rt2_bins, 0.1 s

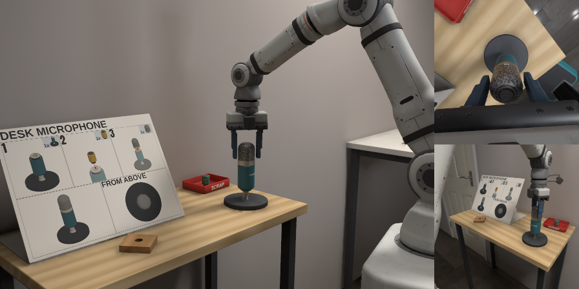R 576 -96 950, -1 0 -100, -79 -62 1, 55. Camera -43 1060 1236, 52 -83 -19, -85 -53 0

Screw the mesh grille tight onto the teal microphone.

0 128 128 128 128 128 128 221
